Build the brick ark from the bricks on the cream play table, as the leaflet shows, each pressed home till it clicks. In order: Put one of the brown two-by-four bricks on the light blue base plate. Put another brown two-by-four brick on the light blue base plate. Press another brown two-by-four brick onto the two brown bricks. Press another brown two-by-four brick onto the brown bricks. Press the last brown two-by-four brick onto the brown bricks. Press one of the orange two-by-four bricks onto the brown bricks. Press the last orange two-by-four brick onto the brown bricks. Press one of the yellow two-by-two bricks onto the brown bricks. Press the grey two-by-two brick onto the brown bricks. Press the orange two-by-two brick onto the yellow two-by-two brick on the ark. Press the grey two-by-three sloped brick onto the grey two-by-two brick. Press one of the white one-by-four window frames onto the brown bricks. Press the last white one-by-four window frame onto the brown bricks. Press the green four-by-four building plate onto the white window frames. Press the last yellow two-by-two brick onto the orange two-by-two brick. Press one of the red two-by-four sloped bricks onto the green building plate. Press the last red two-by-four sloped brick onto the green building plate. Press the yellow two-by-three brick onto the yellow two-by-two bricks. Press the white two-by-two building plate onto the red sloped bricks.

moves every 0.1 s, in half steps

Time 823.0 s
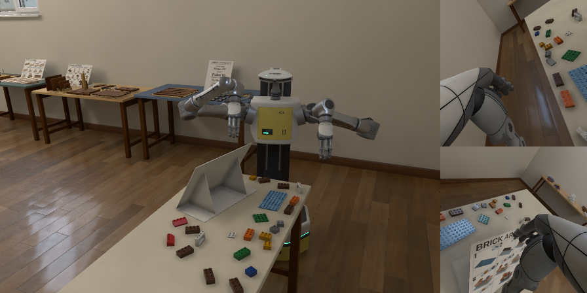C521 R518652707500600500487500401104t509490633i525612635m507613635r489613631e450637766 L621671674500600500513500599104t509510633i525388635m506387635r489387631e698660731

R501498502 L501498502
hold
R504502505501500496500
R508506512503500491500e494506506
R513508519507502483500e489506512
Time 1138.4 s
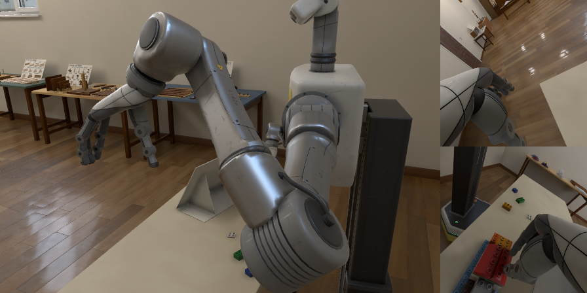C521 R560699664509600495457500410007t516534634i517566635m507547580r489544571e592585644 L454566404500600500597500476104t509510633i525388635m506387635r489387631e521571343

Rt500501500i500501500m500500499r500500499
Rm500500501r500500501
Rm500500501r500500501
hold
hold
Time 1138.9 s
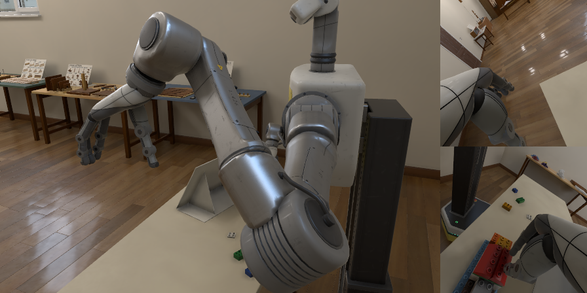C521 R560699664509600495457500410007t516534634i517567635m507547580r489544572e592585644 L454566404500600500597500476104t509510633i525388635m506387635r489387631e521571343

hold
R501500497
hold
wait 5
R500500500
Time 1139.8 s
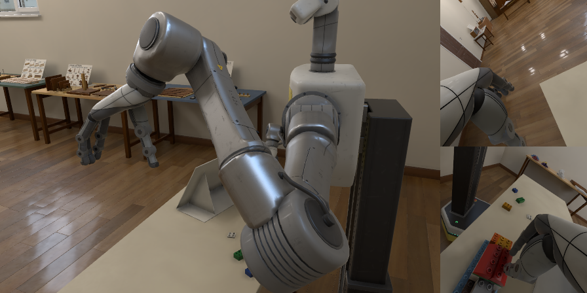C521 R560699664509600496457500410007t516534634i517567635m507547580r489544572e592585644 L454566404500600500597500476104t509510633i525388635m506387635r489387631e521571343

hold
R501500497
hold
R501500497
R502502499
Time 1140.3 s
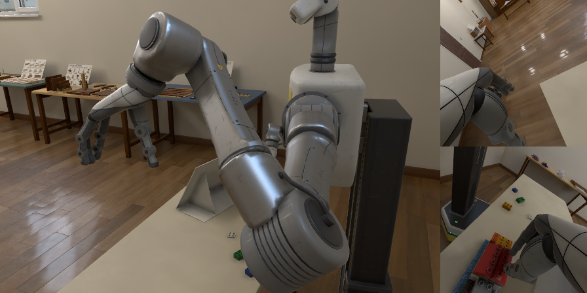C521 R560699664509600495457500410007t516534634i517567635m507547580r489544572e592586644 L454566404500600500597500476104t509510633i525388635m506387635r489387631e521571343

R502506499
R501508497
R501512497
R501516497
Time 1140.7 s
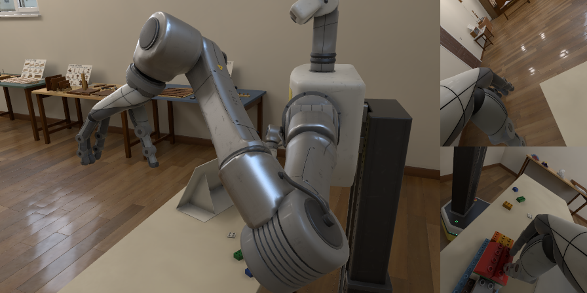C521 R560701664509600495456500410007t516534634i517567635m507547580r489544572e591588643 L453566404500600500597500476104t509510633i525388635m506387635r489387631e521571343

R501518497
R501522497500500500500
R501524497t500501500
Rt500505499i500497500m500500499r500500499
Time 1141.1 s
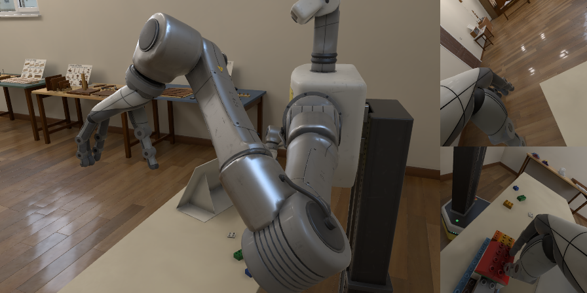C521 R560702664509599496456501410006t516534634i517566635m507547580r489544572e591589643 L454566403500600500597500476104t509510633i525388635m506387635r489387631e521571343

Rt501509498i501493498m500500496r500500497
Rt501512497i501491497r500500497
R501512497t501510497i501494498m500500497r500500497
R500500494t500506498i500499500m500500497r500500497
